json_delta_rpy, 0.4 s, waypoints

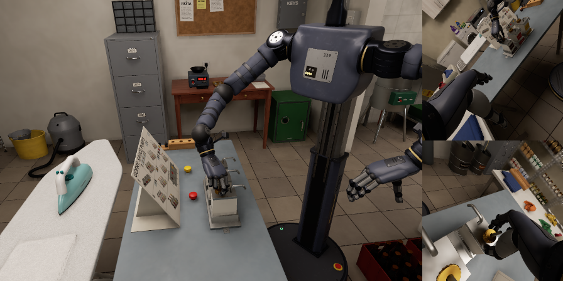R 558 -93 154, 1 -1 -100, 16 99 -1, 39, tips 15 20 124, 24 74 126, 6 74 125, -10 40 66, -21 39 59. L 420 380 327, 0 0 -100, -57 82 0, 96, tips 15 12 123, 21 -106 124, 4 -106 125, -13 -107 122, -28 -104 102. Base. Camera 1128 551 807, -57 -68 -46, -76 65 -2

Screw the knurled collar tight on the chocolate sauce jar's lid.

{"right": {"position": {"x": 0.4, "y": 1.7, "z": 1.2}, "rotation": {"roll": 0.2, "pitch": 0.1, "yaw": 11.0}, "thumb": {"thumb_x": -0.1, "thumb_y": 0.1, "thumb_z": 0.0}, "index": {"index_x": 0.0, "index_y": 0.1, "index_z": 0.0}, "middle": {"middle_x": 0.0, "middle_y": 0.1, "middle_z": 0.0}, "ring": {"ring_x": 0.0, "ring_y": -0.1, "ring_z": 0.0}, "little": {"little_x": 0.2, "little_y": 0.0, "little_z": 0.1}}, "left": {"position": {"x": 0.1, "y": 0.4, "z": -0.1}}}
